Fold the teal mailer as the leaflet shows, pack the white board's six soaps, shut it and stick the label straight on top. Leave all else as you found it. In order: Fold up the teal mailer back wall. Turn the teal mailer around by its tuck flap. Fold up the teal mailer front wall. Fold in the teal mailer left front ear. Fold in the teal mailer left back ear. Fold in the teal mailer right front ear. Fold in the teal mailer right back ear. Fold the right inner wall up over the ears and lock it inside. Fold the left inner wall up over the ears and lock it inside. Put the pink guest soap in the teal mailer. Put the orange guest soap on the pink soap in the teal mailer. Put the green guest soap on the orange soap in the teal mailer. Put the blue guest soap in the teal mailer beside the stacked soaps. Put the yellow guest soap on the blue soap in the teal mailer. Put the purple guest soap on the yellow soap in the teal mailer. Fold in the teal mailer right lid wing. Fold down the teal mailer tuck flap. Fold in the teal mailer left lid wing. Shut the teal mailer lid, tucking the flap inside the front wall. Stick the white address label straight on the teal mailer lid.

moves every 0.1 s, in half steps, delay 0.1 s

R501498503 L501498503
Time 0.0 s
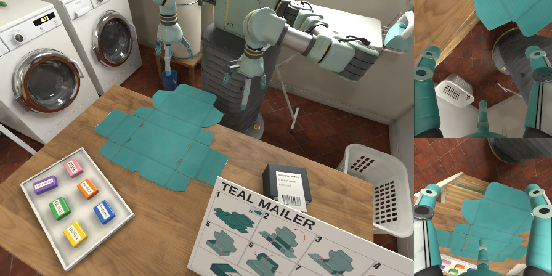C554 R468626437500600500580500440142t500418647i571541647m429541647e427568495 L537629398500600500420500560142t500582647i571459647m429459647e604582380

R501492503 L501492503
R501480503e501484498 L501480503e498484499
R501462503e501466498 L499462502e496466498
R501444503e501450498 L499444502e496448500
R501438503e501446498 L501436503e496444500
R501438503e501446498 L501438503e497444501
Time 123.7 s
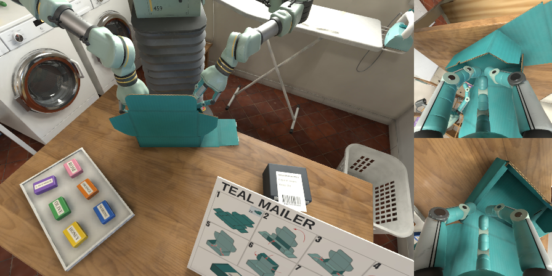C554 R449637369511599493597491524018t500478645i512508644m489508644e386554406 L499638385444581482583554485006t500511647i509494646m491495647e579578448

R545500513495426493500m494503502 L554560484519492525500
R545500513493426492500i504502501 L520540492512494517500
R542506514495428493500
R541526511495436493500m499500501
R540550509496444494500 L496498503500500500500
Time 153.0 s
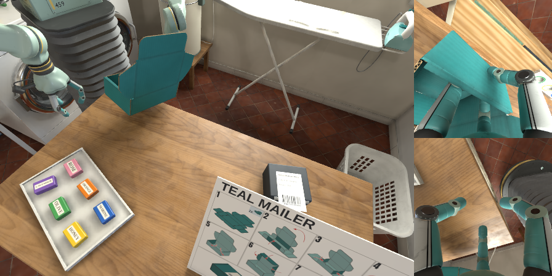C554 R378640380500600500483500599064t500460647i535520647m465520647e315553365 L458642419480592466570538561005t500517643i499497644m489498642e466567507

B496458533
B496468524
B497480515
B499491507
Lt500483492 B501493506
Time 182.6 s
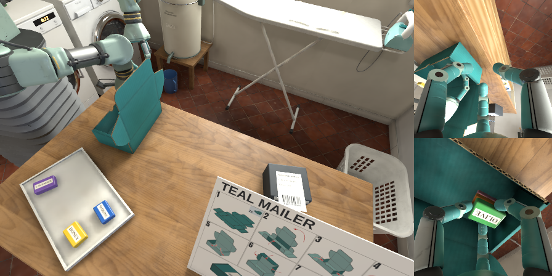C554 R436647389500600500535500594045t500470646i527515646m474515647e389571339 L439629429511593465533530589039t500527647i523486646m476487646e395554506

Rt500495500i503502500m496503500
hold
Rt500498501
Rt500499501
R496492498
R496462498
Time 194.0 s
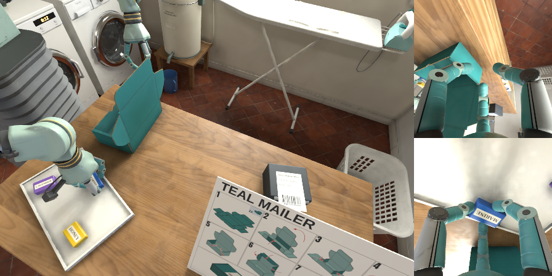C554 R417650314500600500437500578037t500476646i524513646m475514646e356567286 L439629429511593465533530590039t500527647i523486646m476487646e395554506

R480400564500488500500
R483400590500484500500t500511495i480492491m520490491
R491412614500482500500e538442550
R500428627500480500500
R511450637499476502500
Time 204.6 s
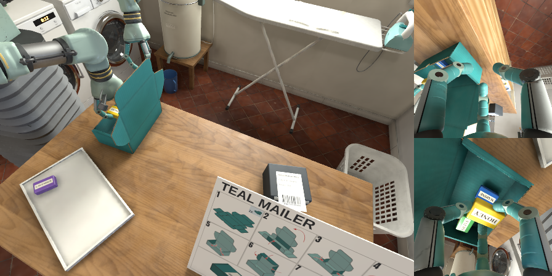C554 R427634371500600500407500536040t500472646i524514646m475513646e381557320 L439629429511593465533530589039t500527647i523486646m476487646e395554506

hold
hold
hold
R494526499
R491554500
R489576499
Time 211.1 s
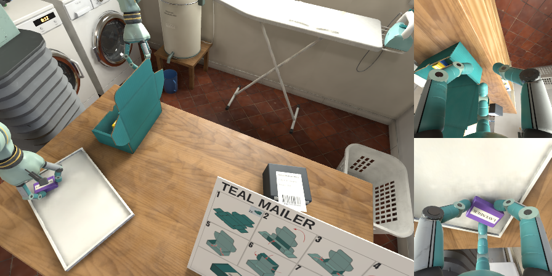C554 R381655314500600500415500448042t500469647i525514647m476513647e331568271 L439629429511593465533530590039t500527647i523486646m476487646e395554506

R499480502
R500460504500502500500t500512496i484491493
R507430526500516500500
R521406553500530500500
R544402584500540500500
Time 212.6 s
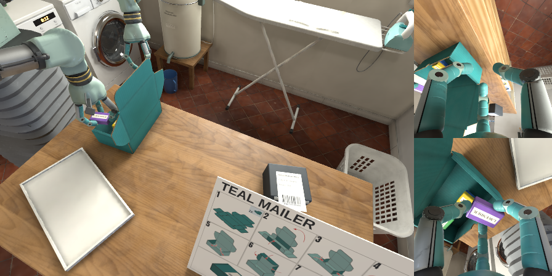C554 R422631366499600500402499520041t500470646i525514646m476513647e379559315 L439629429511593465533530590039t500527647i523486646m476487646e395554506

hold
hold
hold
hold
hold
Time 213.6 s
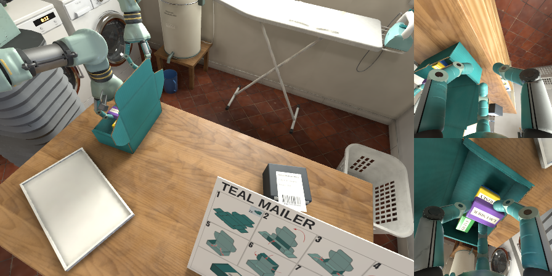C554 R427634371500600501406500535041t500470646i525514646m476513647e381561319 L439629429511593465533530589039t500527647i523486646m476487646e395554506

hold
Ri484492493m517492492
hold
R496508500
R490530502
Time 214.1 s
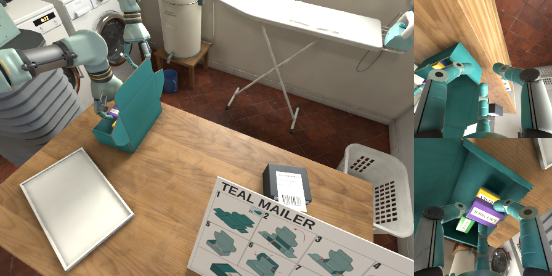C554 R427634371500600501406500535041t500470646i525514646m476513646e381561319 L439629429511593465533530589039t500527647i523486646m476487646e395554506

R487548505
R485552504
R490546502
R493536501
R496524500t500506498i491496497m509496497
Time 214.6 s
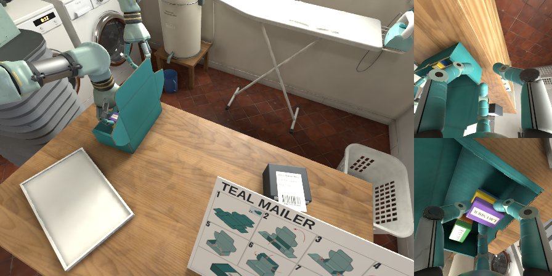C554 R426644371500600500406500535041t500470646i525514646m476513646e381567318 L439629429511593465533530589039t500527647i523486646m476487646e395554506

Rt500501500i499500500m501500500
Rt500498500i501501500m499501500
Rt500497500i502501500m498501500
R496498498t500496500i503501500m497501500
Rm498501500
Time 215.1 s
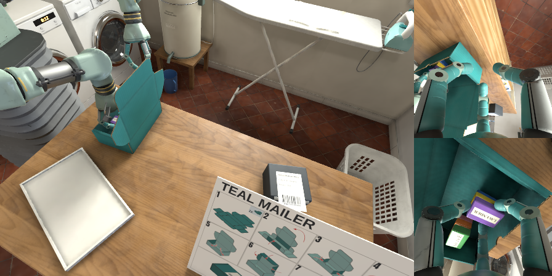C554 R425647372500600500406500535046t500467646i527515646m474515647e382569318 L439629429511593465533530589039t500527647i523486646m476487646e395554506

Rt500499500i502501500m497502500
Ri502501500m497502500
R496482498t500495500i505504500m493504500 L489498495504498500500t500501500i501500500m499499500
R495456497502502501500 L475502488512498497500
R490430493508502502500i504503500 L460502482520496496500
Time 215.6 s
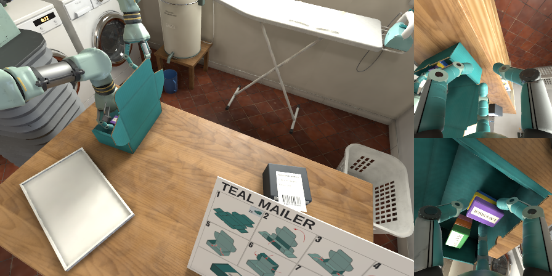C554 R425645371500600501406500535060t500462646i533519647m467519647e381568318 L438629428511594467532528590040t500528647i524486646m476486646e395553505

R484420488516502503500 L452502479524494496500
R474420481526502506500 L452504479524494496500
R467422477535504506500 L453504477524494496500
R470438479532504507500 L461504483520496496500
R480462486521502503500
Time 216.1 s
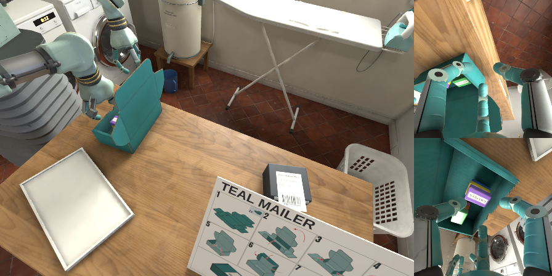C554 R420628368497598520407490536063t500461646i534520647m465520647e374563305 L428630425515598484529511595041t500528647i524486646m475486646e397545495

R491484496 L490500497504498500500
R497494501502500501500
R498498504
hold
hold
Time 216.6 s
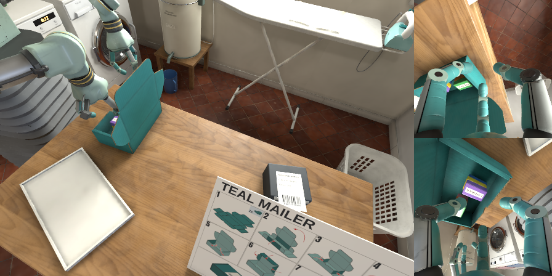C554 R419626368496597523408488536063t500461646i534520647m465520647e372563304 L428631424515598486528509596041t500528647i524486646m475486646e398544494

L496496498
R496498500 L495496496
R495498502
hold
R497498501
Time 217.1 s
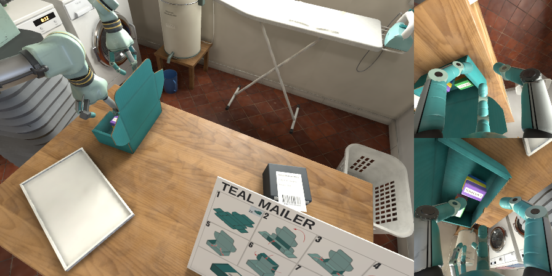C554 R419626368496597523408488536063t500461646i534520647m465520647e372563303 L427631424515598486528509595041t500528647i524486646m475486646e398544493

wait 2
B501501495
B502505481
B505510463
B507513450
B507514446
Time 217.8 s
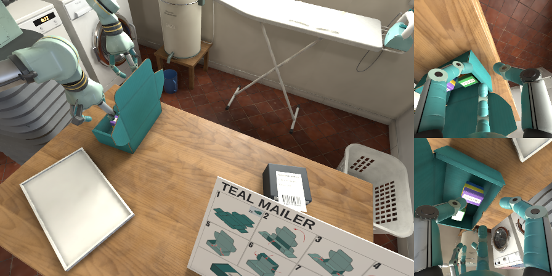C554 R417626360498597523411488545063t500461646i534520647m465520647e364563300 L430630415514598485537509592041t500528647i524486646m475486646e407544487

B506513452
B504509468
B502503487
hold
hold
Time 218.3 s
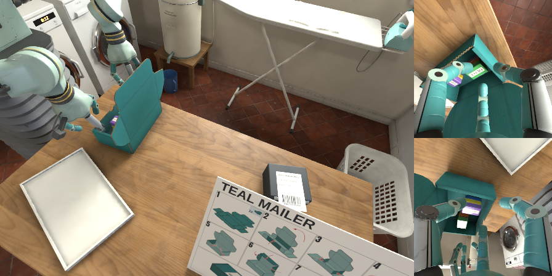C554 R414626352501597524416488553063t500461646i534520647m465520647e356563297 L433631405513598484546509588041t500528647i524486646m475486646e416544479

hold
hold
hold
hold
hold
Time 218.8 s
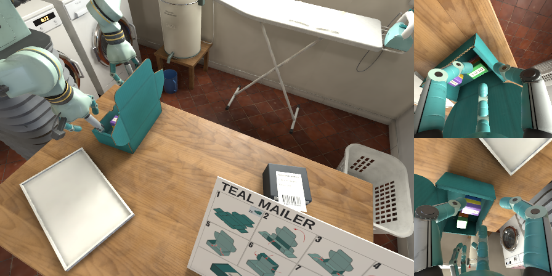C554 R414626352500597524416488553063t500461646i534520647m465520647e356563297 L432631405513598484546509588041t500528647i524486646m475486646e416544479

hold
R493498472513516502500 L497504501504528497500t500499500
R491498445526532502500 L497512501507558495500t500495498i494503498m505503498
R496496413541550502500 L497518501510580494500t500498500i499501500m502501500
R505490402550556502500 L496518500511584492500t500496499i495503499m505503499
R525482399555560500500 L496518500511584492500t500501501i501499501m499500501
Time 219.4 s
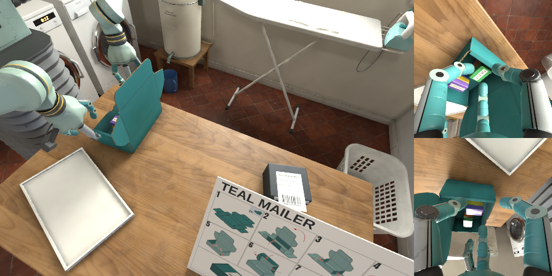C554 R413626343506592539428477566063t500461646i534520647m465520647e344571287 L432633406510598484573504568035t500525646i522488646m478487646e417546478

R546474402557558497500 L496520500511582492500
R568464411556556494500 L496526503510574494500
R586458420556554494500 L496536503506560496500e509518482
R608456435555552496500 L498554504504536497500e511528481
R619460453555546496500 L498562504t500496500i497502500m503501500
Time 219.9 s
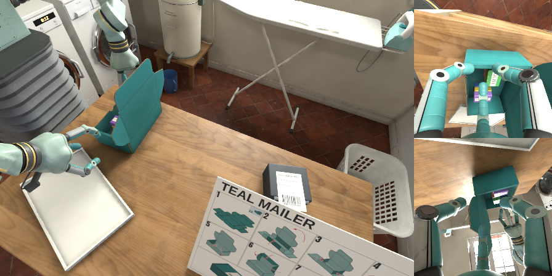C554 R427619322531568566459447574063t500461646i535520647m465520647e339581284 L432639405506599486598497520035t500526646i521487645m477487646e418548475

R618478491552538499500 L501556503t500495500i500501502m504502500
R608504524546528502500 L505548498t500495500i505499506
R574530549534516508500 Lt500495500i508497509m504502500
R536542558520504510500 L506532496t500495500i512496512m504502500
R507530541510500507500 Lt500495500m504502500
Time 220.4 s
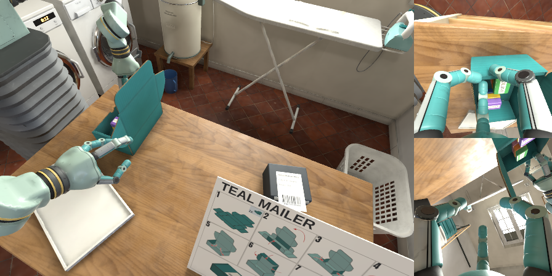C554 R449617324547543577475423559063t500461646i534520647m465520647e353590296 L431643406505599486599497516017t500519647i506493634m482489646e419551474

R497516525 Lt500495500m504502500
R498504513 Lt500495500i515495514m504502500
Lt500495500i515495514m504502500
Lt500494500m499500500
R502500501498500499500i502501500 L503524499t500506500i514495513m496498500
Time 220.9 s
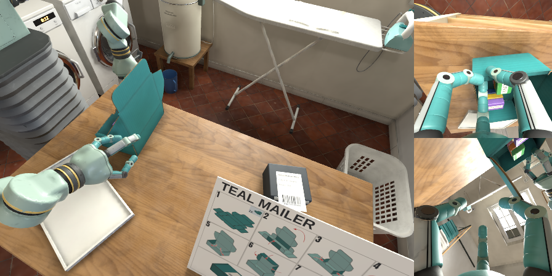C554 R449620328546542578477421556063t500461646i534519646m465520647e353592296 L431644406506599486599496515008t500513647i503495633m485491647e419551475

R509498495497496496500 L500512500t500517498i524490514m490494499
R513496491498492495500i502502501 L498498499t500520498i529488516m490494499
R512496493498492495500 L497488501t500510499i534487516m494496500
L495484502t500501500i538485515m498499500
R496494503 L496484505t500497501i540483513
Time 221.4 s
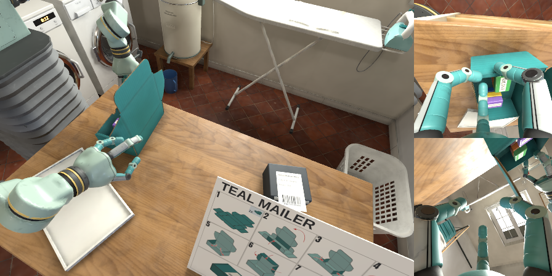C554 R451620326544542579473422556064t500461646i535521647m465520647e357590299 L432641405506599486599496515032t500530646i510492640m475486646e419549475

Ri499499499 L501488503502494501500i533485509
L510484494500494500500i495501499
L512494493500492500500i482507496m501500500
L510510494i481508496
L504526497
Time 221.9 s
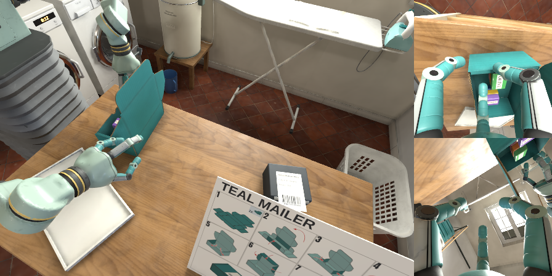C554 R451620326544542579472422557063t500461646i534519646m465520647e357590299 L433640404506599487598496519047t500528647i534482649m476486646e418548474

L500536500
L497538501
L496526503
hold
L499502502
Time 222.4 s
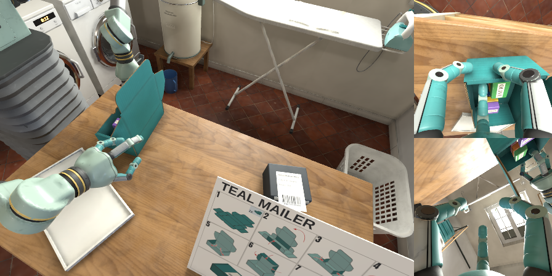C554 R451620326544542579472422556063t500461646i534520646m465520647e357590299 L434647404506599487598497520039t500528647i524486647m476486646e420553472

Ri501501501 Lt500495500i496502500m503502500
Li495503500m504502500
Lt500494500i495503500m504502500
Lt500494500i495503500m504503500
Lt500494499i495503499m504503500
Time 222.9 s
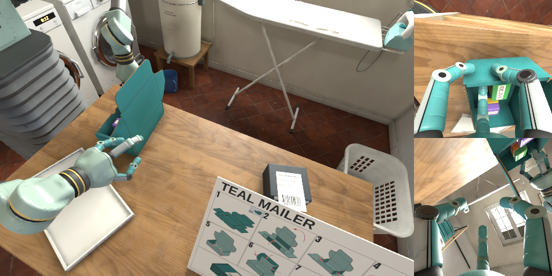C554 R451620326544542579472422556064t500461646i535520647m465520647e357590299 L434647404506599487598496520030t500523647i520489647m480488646e420553472

Lt500493499i499500499m504503500
Lt500493499m504502500
Li501499500m504502500
Ri500500499 Lt500495500m504502500
Lt500495500m504502500
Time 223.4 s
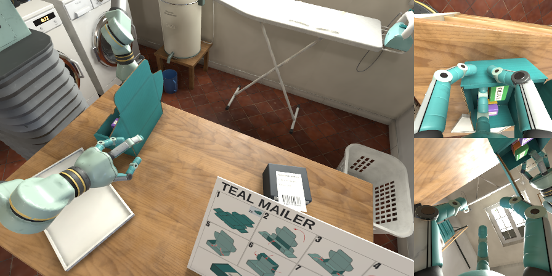C554 R451620326544542579472422556064t500461646i535520647m465520647e357590299 L434647404506599487598496520020t500516647i518490646m485491647e420553472

Lt500494500m500501500
Lt500493499m500500499
Lt500492498m500500499
Lt500492498
Ri500500501 Lt500489494i488507495m513509493
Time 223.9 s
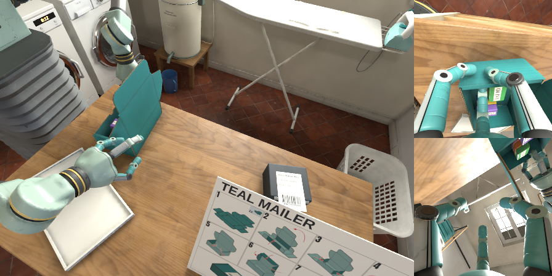C554 R451620326544542579472422556063t500461646i534520646m465520647e357590299 L434647404506599487598496520017t500510648i518489646m485490647e420553472

Lt500481488i477513486m525516484
Lt500478485i474515483m529519479
L497496501t500483488i486508490m525517482
Lt500481487i486508490m527519480
Lt500479485i484509487m530520476
Lt500478484i483509486m531521475
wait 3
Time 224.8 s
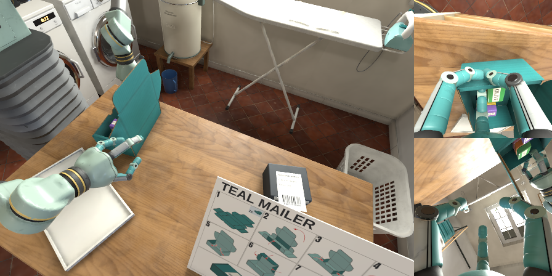C554 R451620326544542579472422556063t500461646i534520647m465520647e357590299 L434647404506599487598497520003t500506645i506497640m487489646e420553472

R496494505 L498496504
R495494506
hold
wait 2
R480496504499498497500 L499500502
R465496507500498496500 L499502502
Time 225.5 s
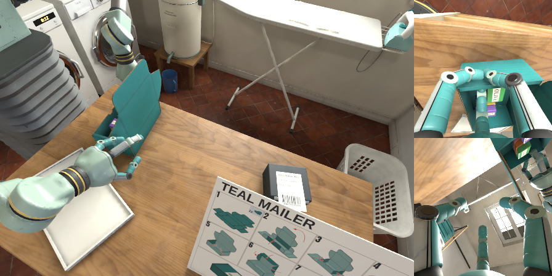C554 R451620327544542580472422556063t500461646i534520647m465520647e356590298 L434647404506599487598497520003t500506645i506497640m487489646e420553472

R453498510500498496500 L497504501
R450500516499500497500 L495504502
R449500522500508500500i501500499 L496506503
R452498530500518500500
R458498535502520501500i501501499
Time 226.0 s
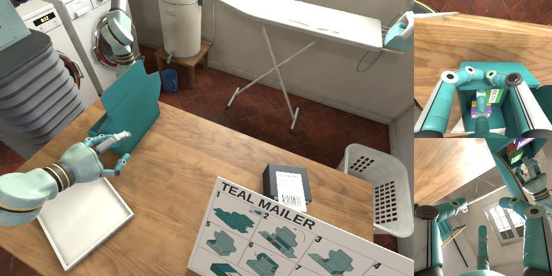C554 R441620330547542578473423558063t500461646i534519646m465520647e342594288 L434648404507599487598496520003t500505645i506498640m489488646e420554472

R470496539501516498500
R481498540501512498500i501501500 Li482508487m528523476
R491498542500510500500 L498504504
R498500541502510501500
R505498540500510500500
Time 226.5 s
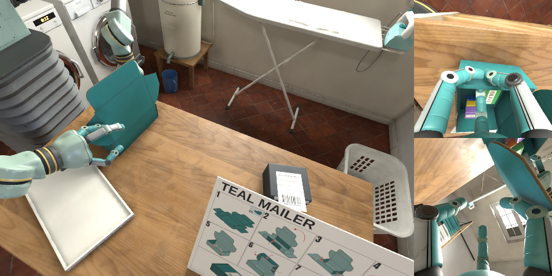C554 R437620338555541573479423560063t500461646i535520646m465520647e335596284 L434648404506599487598496520003t500506645i507499640m490488645e420554472

R509496536500510500500i501501501 Lt500478484m526524477
R514496531500510500500
R516496526500510500500
R516496521501510498500
R515496514501508498500
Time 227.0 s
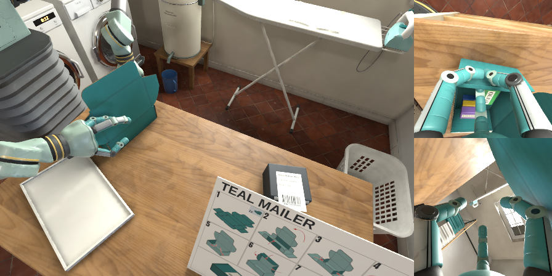C554 R441620344560541568483423561064t500461646i535521647m465520647e337595285 L434648404506599487598496520003t500506645i507499640m490488645e420554472

R513498509500508500500i500499500 Lm525525477
hold
R501496503i499499500
R487496498498496499500
R476498490498490499500i499500499 Lt501478484m524526478
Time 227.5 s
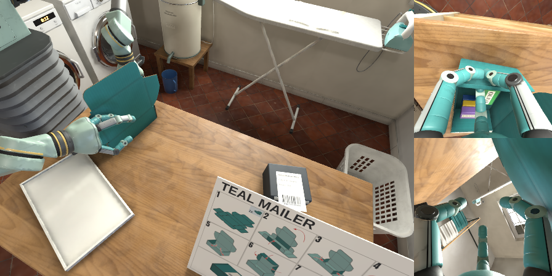C554 R442620344562541567485423561063t500461646i534520647m465520647e338595285 L434648404506599487598496520003t500506645i507499640m490488645e420554472

R472498480500488500500
R474498472500488500500
R481498471500488500500
R486498473500490500500i502501500
R494498475500490500500
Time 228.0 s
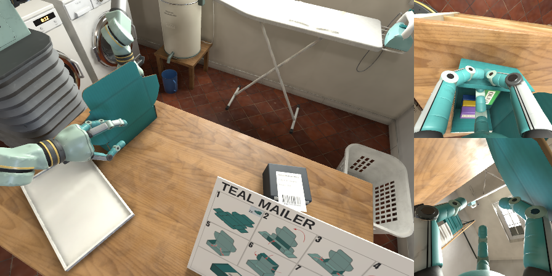C554 R437620339556541572479423560063t500461646i534520646m465520647e335596284 L434648404506599487598496520003t500506645i507499640m490488645e420554472

R499496475498492499500 Lt501477484m523527478
R503496475498492499500
R505496476500492500500
R505496485
R504496493 Lt501477484m523528478
